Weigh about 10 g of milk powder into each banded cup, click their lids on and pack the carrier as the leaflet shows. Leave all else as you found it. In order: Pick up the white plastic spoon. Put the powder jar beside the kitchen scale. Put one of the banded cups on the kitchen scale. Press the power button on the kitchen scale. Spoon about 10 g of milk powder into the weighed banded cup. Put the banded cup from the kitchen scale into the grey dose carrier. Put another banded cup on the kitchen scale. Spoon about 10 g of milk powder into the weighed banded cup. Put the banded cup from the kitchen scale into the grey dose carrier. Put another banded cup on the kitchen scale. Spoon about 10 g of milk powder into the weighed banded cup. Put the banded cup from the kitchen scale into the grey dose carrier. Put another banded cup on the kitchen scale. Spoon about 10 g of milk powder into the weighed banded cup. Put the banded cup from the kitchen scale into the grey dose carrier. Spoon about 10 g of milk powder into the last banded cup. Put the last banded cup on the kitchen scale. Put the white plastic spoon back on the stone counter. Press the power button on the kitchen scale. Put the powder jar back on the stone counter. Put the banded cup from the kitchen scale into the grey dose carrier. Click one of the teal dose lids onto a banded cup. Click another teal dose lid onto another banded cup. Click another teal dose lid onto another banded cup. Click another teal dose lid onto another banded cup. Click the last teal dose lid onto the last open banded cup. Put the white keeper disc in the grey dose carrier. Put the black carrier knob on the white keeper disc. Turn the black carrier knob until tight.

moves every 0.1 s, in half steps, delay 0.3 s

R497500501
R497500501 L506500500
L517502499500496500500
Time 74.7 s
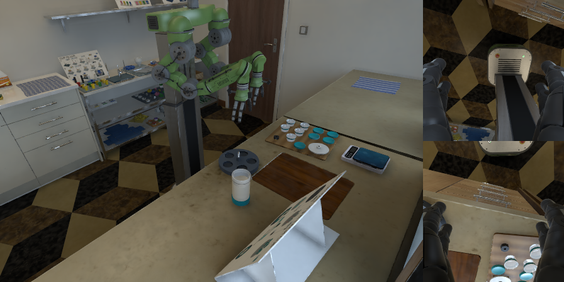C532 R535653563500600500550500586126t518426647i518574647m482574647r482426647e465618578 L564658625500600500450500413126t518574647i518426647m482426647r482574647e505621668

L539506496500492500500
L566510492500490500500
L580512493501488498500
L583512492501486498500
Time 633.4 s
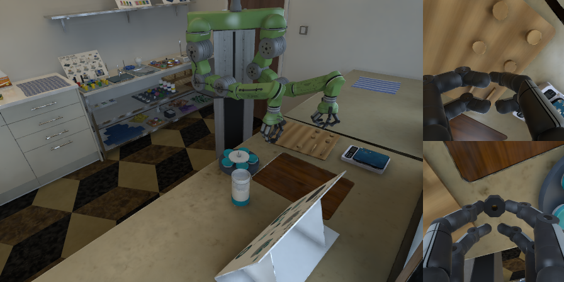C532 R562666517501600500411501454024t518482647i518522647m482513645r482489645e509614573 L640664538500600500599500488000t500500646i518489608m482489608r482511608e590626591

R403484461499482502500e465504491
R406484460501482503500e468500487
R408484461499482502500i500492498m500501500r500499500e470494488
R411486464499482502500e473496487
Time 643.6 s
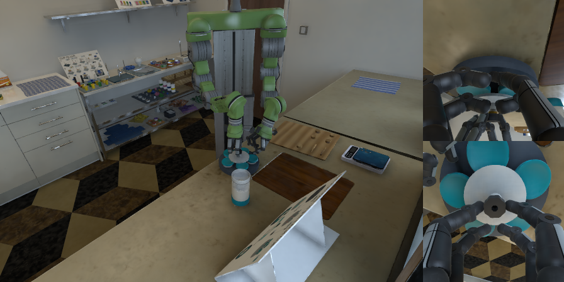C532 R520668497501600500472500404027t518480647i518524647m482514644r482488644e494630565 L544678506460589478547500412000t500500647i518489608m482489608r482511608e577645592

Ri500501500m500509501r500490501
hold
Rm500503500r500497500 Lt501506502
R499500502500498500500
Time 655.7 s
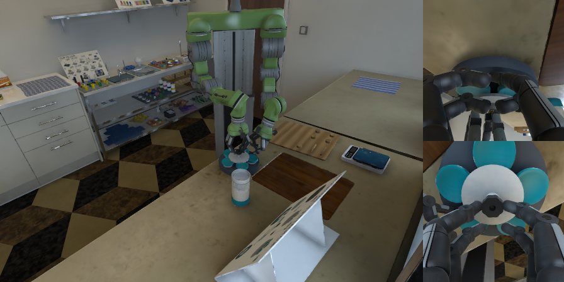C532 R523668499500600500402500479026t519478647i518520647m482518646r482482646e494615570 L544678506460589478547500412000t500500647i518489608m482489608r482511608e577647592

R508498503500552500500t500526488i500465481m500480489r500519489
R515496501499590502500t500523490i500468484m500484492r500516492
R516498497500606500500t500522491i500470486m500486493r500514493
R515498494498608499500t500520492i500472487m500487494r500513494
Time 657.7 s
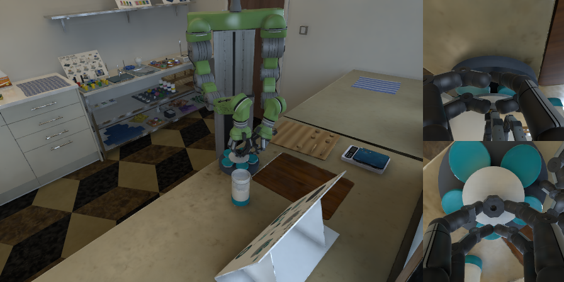C532 R524668490500600500600500506023t518481647i518520647m482508643r482492643e497628559 L544678505460589478547500412000t500500647i518489608m482489608r482511608e577646592

R485500512500608500500i499488496m500501500r500499500
R489500515502606501500t500509497i499484495m500498499r500502499
R492500516502606501500i499484494r500503498
R494500517500608500500i499485495m500497499
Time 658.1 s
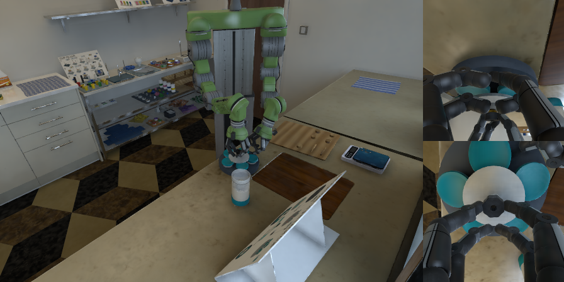C532 R521668492500600500573499432023t518481647i518520647m482510644r482490644e495631561 L544678506460589478547500412000t500500647i518489608m482489608r482511608e577646592

R496500518500606500500i499486495
R501498517500606500500i498486495r500501500
R505498516500606500500i498486495
R506500515500594500500i498485495
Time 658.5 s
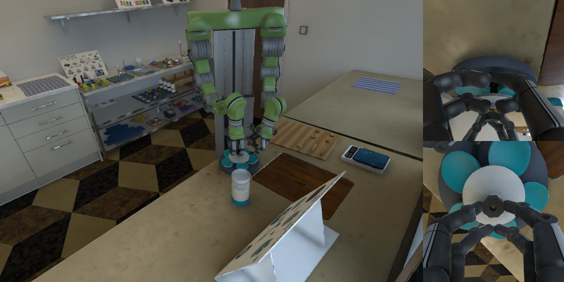C532 R519668495500600500502500400023t518481647i518519647m482508643r482493642e495634563 L544678505460589478547500412000t500500647i518489608m482489608r482511608e577646592

R504500508500554500500i498486495 Lt501503502
Ri498486495m500500501
Ri498487496r500500501
Ri498487496
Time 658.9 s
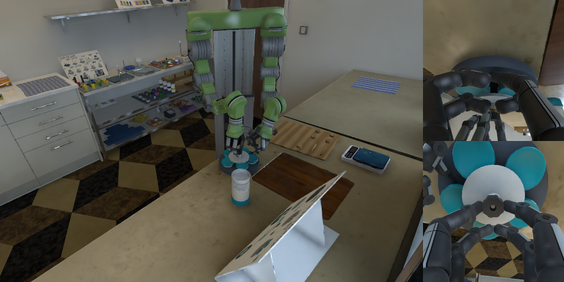C532 R520668498500600499436500423023t518481647i518519647m482507643r482493643e495634565 L544678506460589478547500412000t500500647i518489608m482489608r482511608e577646592

Rt500506498i499491497m500500499r500499500
Rt500501499i500498499m500500499r500500499
Rt500499500i500501500m500501500
Rt500499500i500502500m500502500r500499500
Rt500499500i500502500m500503500r500498500
Rt500498500i500503500m500503500r500496500
Rt500493500i500506500m500511502r500488502
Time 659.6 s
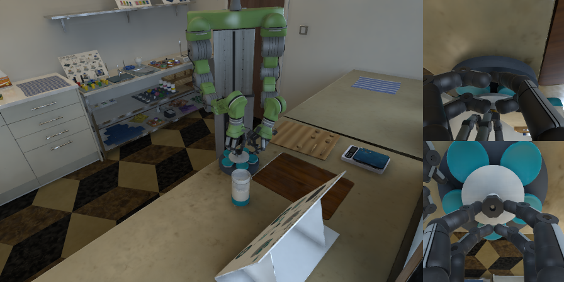C532 R520668498500600500434500425026t518479647i518521647m482508643r482492643e495634565 L544678506460589478547500412000t500500647i518489608m482489608r482511608e577646592

R499498502t500492500i500506500m500515503r500485503
Rt500496500m500514503r500486503
Rm500510502r500491502 Lt501504502
R497500501500488500500r500495501
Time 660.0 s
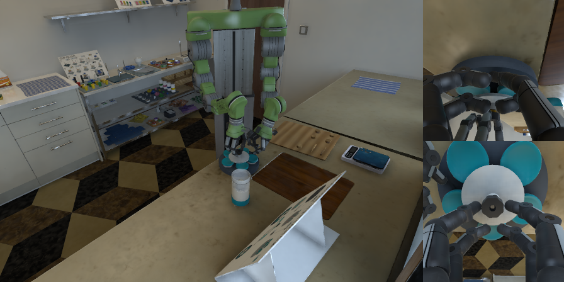C532 R520668498500600500434500425037t518472647i518526647m482518645r482482644e495634565 L544678505460589478547500412000t500500647i518489608m482489608r482511608e577646592

R496500494500444500500r500497501
R494498487500404500500
R494498485500390500500m500501500
R497498484500388500500
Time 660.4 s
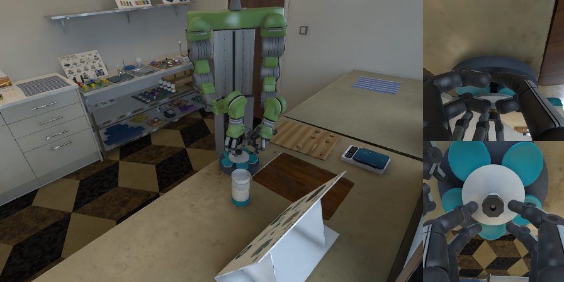C532 R520668497500600500449500414040t518472647i518528647m482527646r482473646e494633565 L544678506460589478547500412000t500500647i518489608m482489608r482511608e577646592

R501498484500388500500
R505498485500386500500
R509500486500386500500
R512498489498388499500
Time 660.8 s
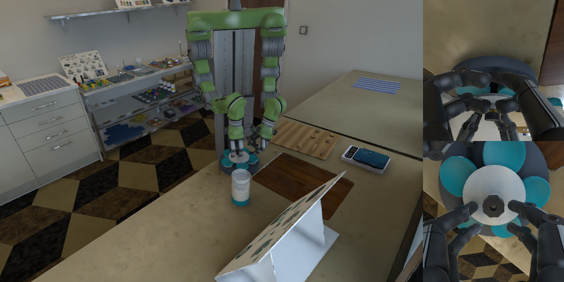C532 R519668494500600500530500405040t518472647i518528647m482528647r482473647e495629563 L544678506460589478547500412000t500500647i518489608m482489608r482511608e577646592

R515498492498388499500
R516500497500388500500
R517498499500388500500
R516498503500388500500 Lt501504501
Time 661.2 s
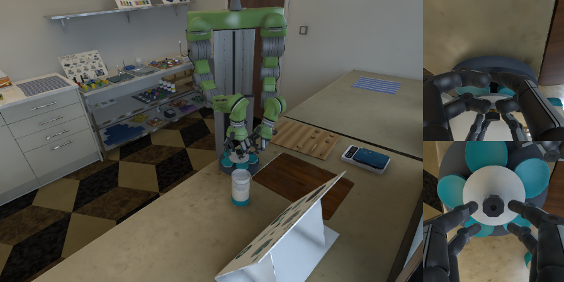C532 R522668491500600500592500460040t518472647i518528647m482528647r482473647e496625561 L544678506460589478547500412000t500500647i518489608m482489608r482511608e577646592

R515500507500388500500
R514500509500388500500
R513498513501388498500 Lt501504502
R509498516500386500500
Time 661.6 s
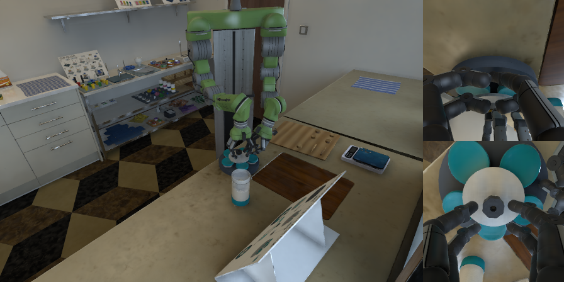C532 R526668491500600500590500543040t518472647i518528647m482528647r482473647e497621561 L544678506460589478547500412000t500500646i518489608m482489608r482511608e577646592

R507498517498386499500
R504500518500388500500 Lt501503502
R500500519500388500500
R496500518500388500500
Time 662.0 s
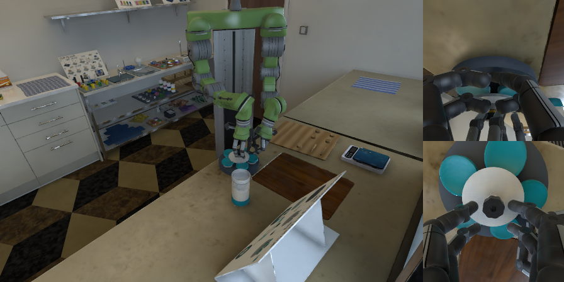C532 R528668494500600500517500599040t518472647i518528647m482528647r482473647e497618564 L544678506460589478547500412000t500501646i518489608m482489608r482511608e577646592

R492498518500388500500
R491498516500386500500 Lt501502502
R487500513500386500500e492494512
R484500509500388500500e491504508
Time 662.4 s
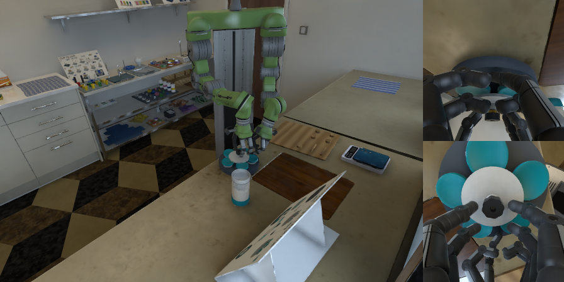C532 R527668497500600500446500584040t518472647i518528647m482528647r482473647e496615567 L544678506460589478547500412000t500500646i518489608m482489608r482511608e577646592

R483498507500388500500e492510506 Lt501502502
R484498503500402500500t500505500i500496500m500496500r500504500e493504502
R489500503500444500500t500510500i500490500m500491500r500505500
R496500501500482500500t500506500i500490500m500490500r500505500
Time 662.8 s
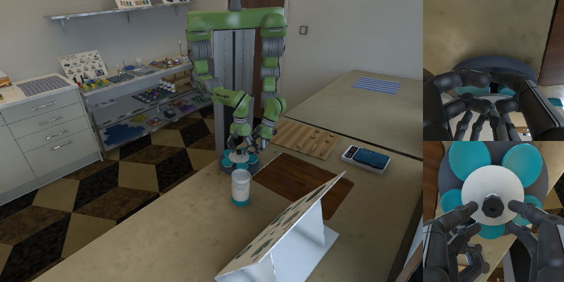C532 R525668499500600500401500515040t518472647i518528647m482528647r482473647e494615570 L544678506460589478547500412000t500500647i518489608m482489608r482511608e577646592

Rt500506500i500495500m500495500r500505500
Rt500501500m500496500r500505500 Lt502503502
Rt500503499i500496499r500502499
Rt500513495i500481493m500483494r500516494
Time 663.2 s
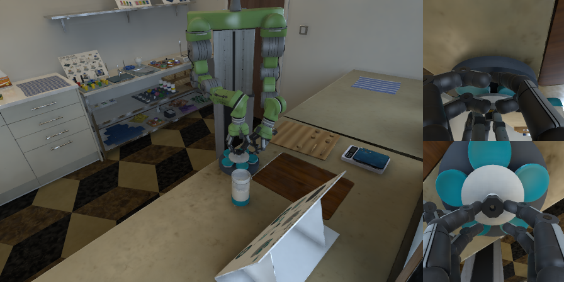C532 R523668499500600500401500489025t518479647i518520647m482519647r482479647e494615570 L544678506460589478547500412000t500500647i518489608m482489608r482511608e577646592

Rt500522490i500469485m500472486r500527487
R501498503500514500500t500522490i500469484m500474486r500526487
R508498501500556500500t500521491i500471486m500486493r500514493
R515498499500596500500t500518493i500475489m500491496r500509496 Lt501504502
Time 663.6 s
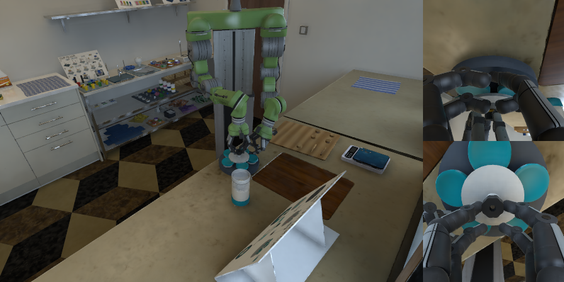C532 R523668499500600500401500490022t518480647i518518646m482505642r482492642e494615570 L544678505460589478547500412000t500499647i518489608m482489608r482511608e577646592

R516498497500610500500t501517494i500477491m500493498r500507498
R513498492500612500500t501515495i500479492m500494498r500506499
R512498489500614500500t500514495i500480492m500496498r500505498
R509498486500614500500t500513496i500482494m500497499r500503499
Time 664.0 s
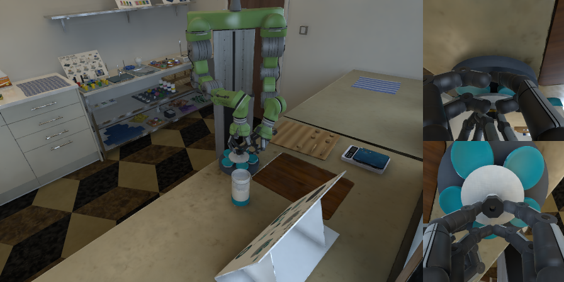C532 R526668499500600500412500548022t518481646i518518646m482504642r482493642e495618569 L544678506460589478547500412000t500500647i518489608m482489608r482511608e577646592

R505498485500612500500t500511497i500485495m500501500r500500499
R501498484499614502500t500509497i500487496m500502501r500498501 Lt502504501
R499500485499614502500t500507497i500489496m500504501r500496501
R494500485500614500500t501506498i500491497m500505502r500495502
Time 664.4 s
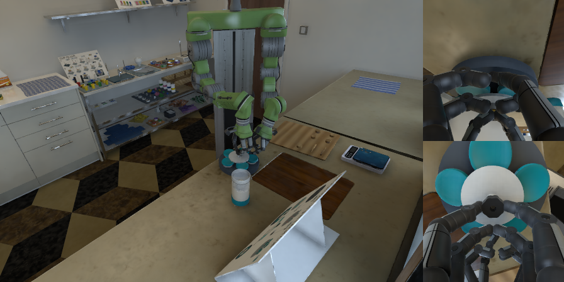C532 R528668496500600500478500598023t518481647i518519647m482505642r482492643e497622565 L544678506460589478547500412000t500500647i518489608m482489608r482511608e577646592

R490498486500614500500t501505499i500492498m500505502r500495502 Lt501503502
R487500487500612500500t501507498i500489497m500501501r500498501
R484500491500612500500t500509497i500486495m500497499r500502499
R483500494500614500500t500507497i500488496m500498499r500502499
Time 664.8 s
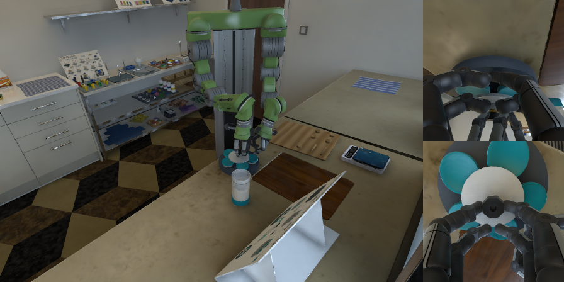C532 R527668492500600500559500580024t518480647i518520647m482510644r482488644e498625561 L544678505460589478547500412000t501500646i518489608m482489608r482511608e577646592

R482500498499614502500t500506498i500489497m500500499r500501500
R480498502499612502500i500490497m500502501r500499501
R482500504500612500500t500507498i500488496m500501500r500500501
R482500509500614500500m500499500r500501500 Lt501503502
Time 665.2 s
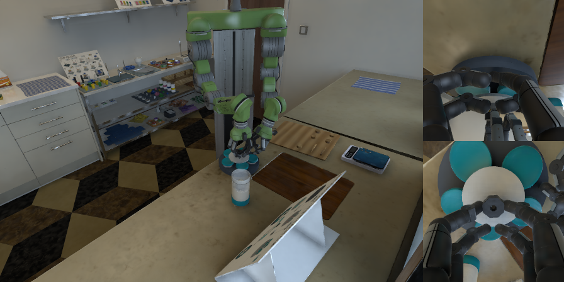C532 R524668490500600500600500508023t518481647i518520647m482509644r482488644e497629559 L544678505460589478547500412000t500500646i518489608m482489608r482511608e577646592

R484500511500614500500
R487500515500612500500i500489496m500500501r500500499 Lt501502502
R491500516500612500500t500506498i500490497m500501501r500499500
R494500519500614500500t500505498m500502500r500498500
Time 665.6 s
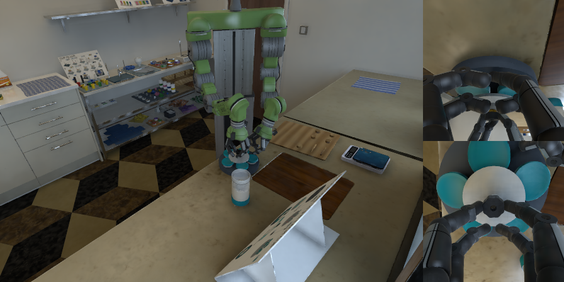C532 R521668492500600500571500430023t518481647i518520647m482509644r482488645e496633560 L544678506460589478547500412000t500500646i518489608m482489608r482511608e577646592

R496498520500614500500i500491497m500502500r500498501
R500498519502612501500t500506498i500490497m500501500
R504500518502612501500t500508497i500487495m500498499r500502499
R506500515500598500500t500510497i500484495m500494498r500506498 Lt501503502
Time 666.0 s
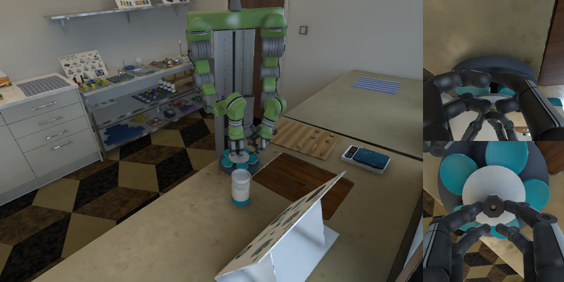C532 R519668495500600500494500400024t518480647i518520647m482511644r482487644e495634563 L544678505460589478547500412000t500500647i518489608m482489608r482511608e577646592

R503498509500556500500
R501498504500518500500t501511496
Rt500509497i500486495m500499500r500500499
Rt500507498i500489496m500503501r500497501
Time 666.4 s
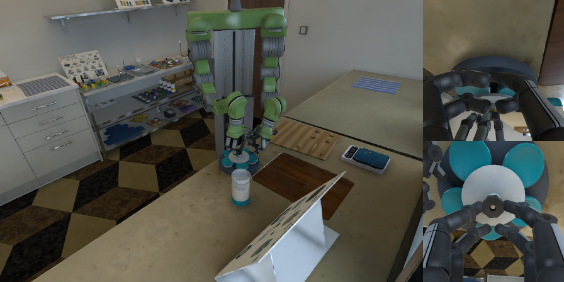C532 R520668498500600500434500425023t518480647i518519647m482507643r482491643e495634565 L544678506460589478547500412000t500500647i518489608m482489608r482511608e577646592

Rt500505499i500493498m500502501r500498501
Rt500501500i500498500m500500499r500500501
Rt500499500i500501500m500499500r500501500
Ri500501500m500500499r500500499
Rt500498499i500502499m500502500r500498499
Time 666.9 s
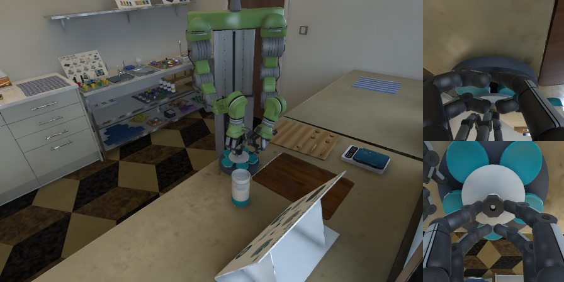C532 R520668498500600500433500426026t518479648i518521648m482507643r482490644e495634565 L544678506460589478547500412000t500500647i518489608m482489608r482511608e577646592

Rt500498500i500502500m500503500r500497500
Rt500494500i500506500m500512502r500490502 L499506504502500501500
Rt500493500i500507500m500516503r500486503 Lt501504502
Rt500495500m500515503r500487503
Ri500502499m500510502r500491501
Rm500506501r500495501
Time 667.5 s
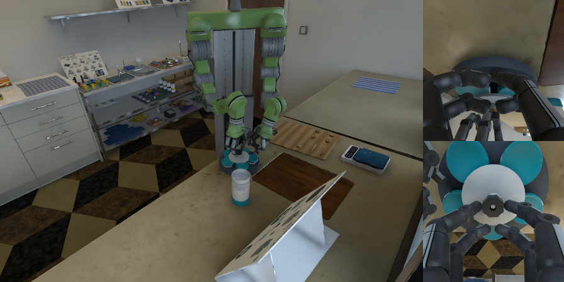C532 R520668498500600500433500426034t518475647i518525647m482514644r482485644e495634565 L544678506459589479547500412000t500500647i518489608m482489608r482511608e577646592

hold
R498500499500488500500t500501499
R496500494500448500500r500499500
R493498489500412500500 Lt502503501
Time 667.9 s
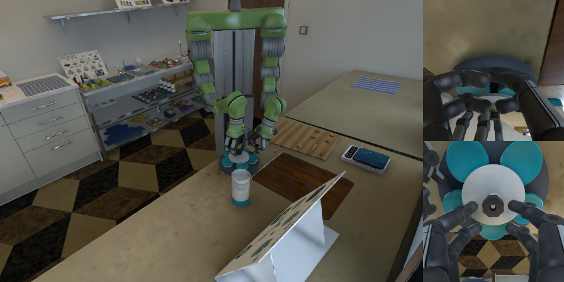C532 R520668498500600500433500426041t518471647i518528646m482526646r482473646e495634565 L544678506459589479547500412000t500500647i518489608m482489608r482511608e577646592

R494498487500398500500
R496500486498396499500
R501500485498396499500
R503498486500396500500 L499504504
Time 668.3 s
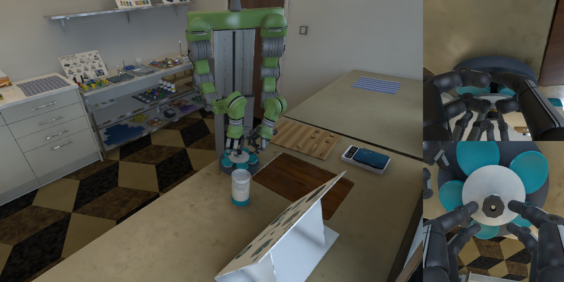C532 R519668496500600500473500404040t518472646i518528646m482527646r482472647e494631564 L544678506459589479547500412000t500500647i518489608m482489608r482511608e577646592

R506498487500396500500m500501500 Lt501502502
R510498489500396500500
R511498491500396500500
R513500494500394500500
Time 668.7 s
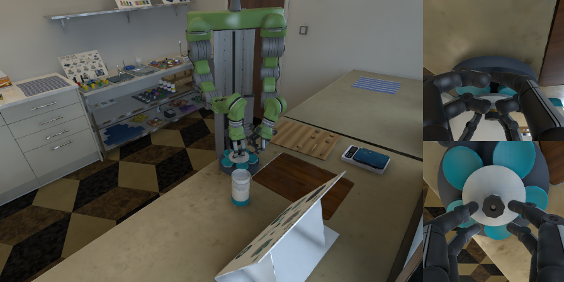C532 R520668492500600500558500418040t518472646i518528646m482527646r482472647e495627562 L544678506459589479547500412000t501501646i518489608m482489608r482511608e577646592

R514498496498394499500
R515498499498396499500
R516500503500396500500 Lt501502502
R515498507500396500500
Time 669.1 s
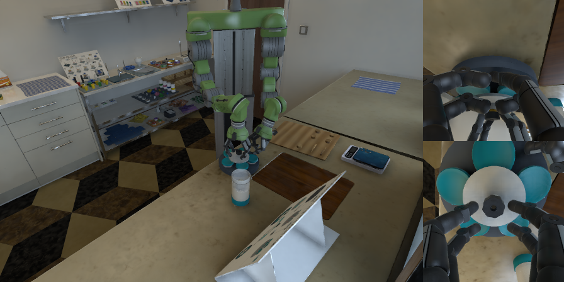C532 R523669491500600500597500474040t518472646i518528646m482528646r482472647e496624561 L544678506459589479547500412000t500500647i518489608m482489608r482511608e577646592

R514498509500396500500 Lt501501501
R511500512500396500500
R508500515500396500500
R508498515500396500500
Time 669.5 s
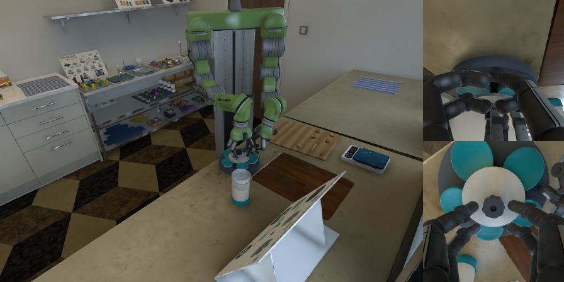C532 R526668491500600500586500550040t518472646i518528646m482528646r482472647e497620561 L544678506459589479547500412000t500500647i518489608m482489608r482511608e577646592

R505498516500396500500
R501498517501408498500t500503500i500497500m500497500r500504500
R499500510500448500500t500509500i500491500m500491500r500509500
R499500504500484500500t500501500i500497500m500497500r500503500
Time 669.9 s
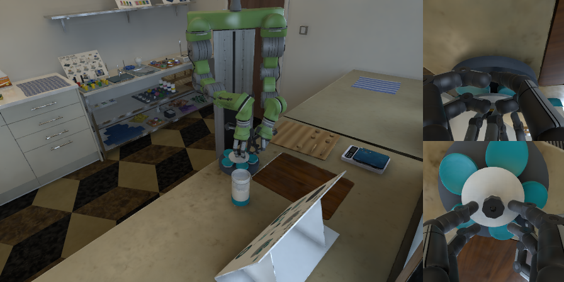C532 R528668494500600500525500597040t518472646i518528646m482528646r482472647e497618564 L544678506459589479547500412000t500500647i518489608m482489608r482511608e577646592

R499500502t500510497i500484495m500484495r500516495
Rt500502500i500498500m500498500r500503500
Rt500503501i500502501m500497501r500503501
Rt500502500i500495499m500499501r500502500
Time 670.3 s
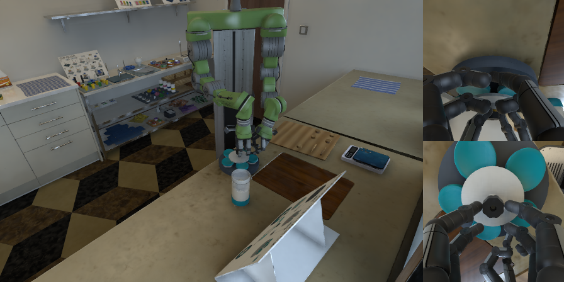C532 R528668495500600500492500600029t518477646i518522646m482523646r482478647e497617565 L544678506459589479547500412000t500500647i518489608m482489608r482511608e577646592

Rt500515494i500476490m500479491r500521491
Rt500525487i500462480m500465480r500535479
Rt500526487i500463480
R498498499500514500500t500526488i500464482m500478488r500522488
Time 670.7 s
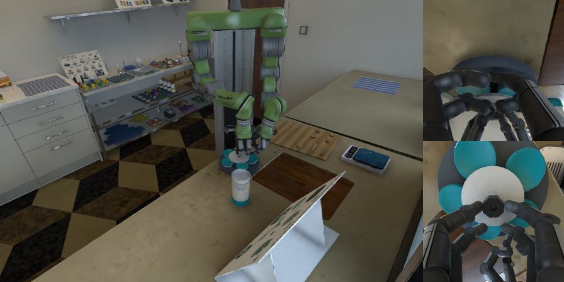C532 R528668495500600500492500600023t518480646i518519646m482513644r482489644e497617565 L544678506459589479547500412000t500500647i518489608m482489608r482511608e577646592

R498498493500554500500t500523490i500466484m500481490r500519490
R496498488500590500500t500522491i500468485m500482491r500518491
R494498487500604500500t500521492i500470486m500483492r500516492
R490500486500606500500t501519492i500472487m500485493r500514493
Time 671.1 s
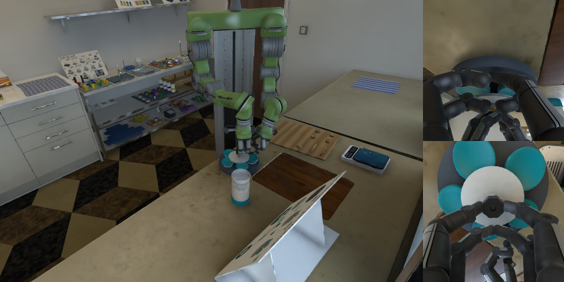C532 R528668495500600500502500600021t518481645i518518646m482506641r482496641e497618564 L544678506459589479547500412000t500500647i518489608m482489608r482511608e577646592

R487500489500608500500t501518493i500475489m500488494r500512494
R486500491499608502500t500515494i500477491m500491495r500510495
R483500494499608502500t500513495i500480492m500493497r500507497
R482500498500606500500i500481493m500494497r500506497
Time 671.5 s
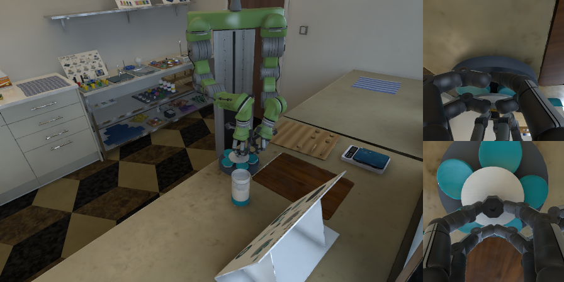C532 R527668492500600500571499570022t518481646i518519646m482506642r482495642e497621561 L544678506459589479547500412000t500500647i518489608m482489608r482511608e577646592

R481500500500606500500t500512496i500482494m500495498r500505498
R482500504500608500500t500511496i500483494r500504498
R483500507500606500500m500496498
R484500509500600500500t500510496i500484494r500503498
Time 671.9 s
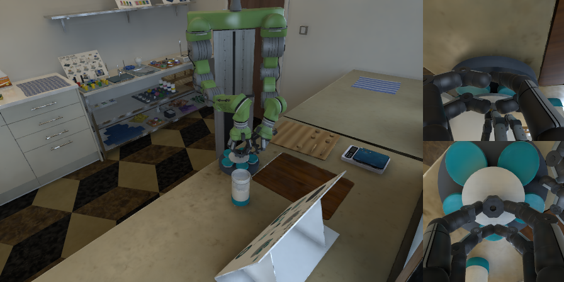C532 R524668490500600500600500497022t518481646i518519646m482507642r482495642e496625560 L544678506459589479547500412000t500500647i518489608m482489608r482511608e577646592

R488500511500584500500t500510497m500497499r500503499
R492500510499568502500
R492500510499562502500
R494500511500562500500i500485495m500497499 Lt500502501
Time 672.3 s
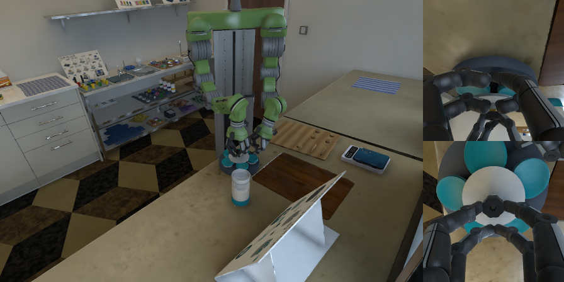C532 R521668492501600500570500428023t518481646i518519646m482507642r482494642e495630561 L544678506459589479547500412000t500500647i518489608m482489608r482511608e577646592

R494500511500562500500t501509497i500486495m500498499r500502499
R496500511500560500500m500499499r500501499
R496500511500560500500t501508497i500487496m500499500r500501500
R498500512500560500500i500488496r500501500
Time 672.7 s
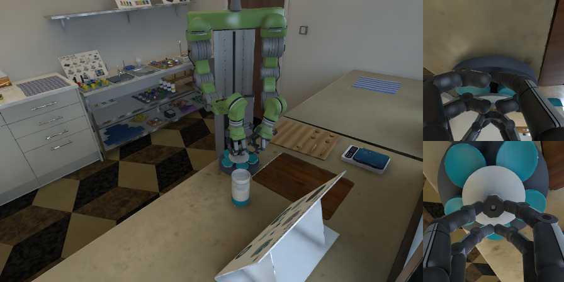C532 R520668494500600500528500404023t518481647i518519646m482507643r482494643e495632562 L544678506459589479547500412000t500500647i518489608m482489608r482511608e577646592

R501500511500562500500i500487496 Lt501501501
R501500511500562500500
R503500511500562500500
R503500509500554500500
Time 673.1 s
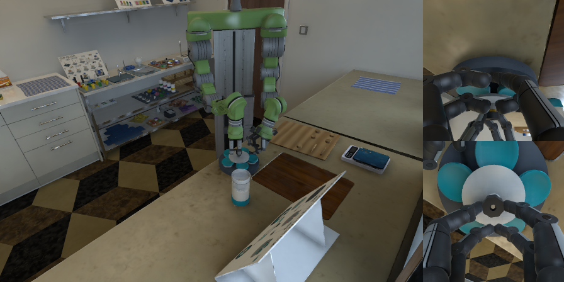C532 R519668496500600499483499401023t518480646i518519646m482508643r482494643e495634564 L544678506459589479547500412000t500500647i518489608m482489608r482511608e577646592

R502500507501532498500
Rt501510497i500485495m500498499r500502499e497478503 Lt502501501e499490502
R500500500500502500500t501511496m500497498r500503498
hold
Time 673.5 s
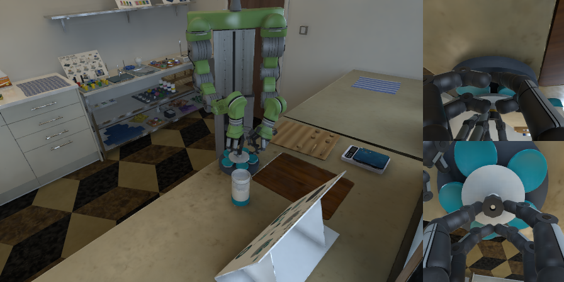C532 R520668498500600499445499416025t518479647i518520647m482508643r482493643e494634565 L544678506459589479547500412000t500500647i518489608m482489608r482511608e577646592

Re499478502
Ri499484495m500497499r500503499
hold
Rt500507498i500490497m500498499r500502499
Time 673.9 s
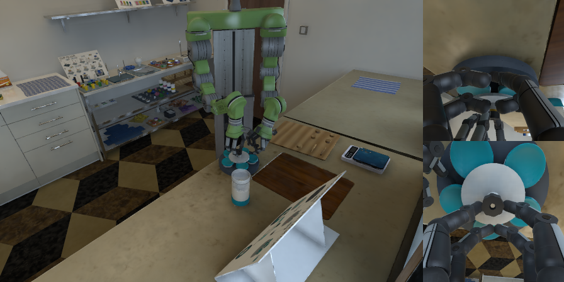C532 R520669498500600500443500418024t518479647i518519647m482507643r482494643e494634565 L544678506459589479547500412000t500500647i518489608m482489608r482511608e577645592

Rt500502500i500498500m500499500r500501500
Rt500499500i500501500m500501500r500499500
Rt500499500i500502500m500502500r500498500
Rt500498500i500502500m500502500r500498500
Rt500498500i500502500m500503500r500497500
Rt501494500i500506500m500511502r500489502 Lt501501501
Rt501493500m500515503r500484503
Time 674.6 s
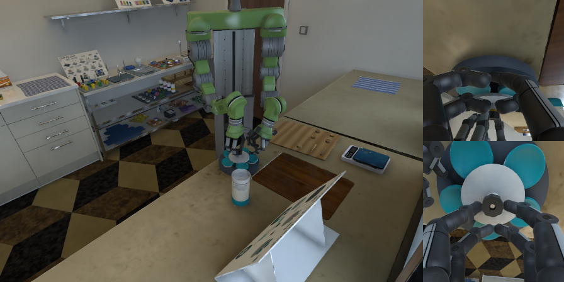C532 R520669498500600500443500418028t518477647i518521647m482509643r482493643e494634565 L544678506459589479547500412000t500500647i518489608m482489608r482511608e577645592

Rt501496500m500514503r500485503
Rt500500499m500510502r500489502
hold
Rt500501500
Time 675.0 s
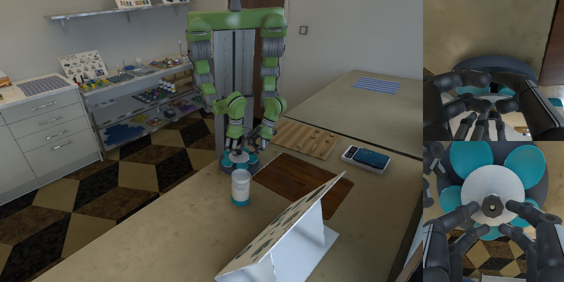C532 R520669497500600500443500418040t518471647i518527647m482520645r482481645e494634565 L544678506459589479547500412000t500500647i518489608m482489608r482511608e577645592

R499498502500492500500m500502500r500498500
R498498499500470500500
R496498494500450500500
R496498492500442500500
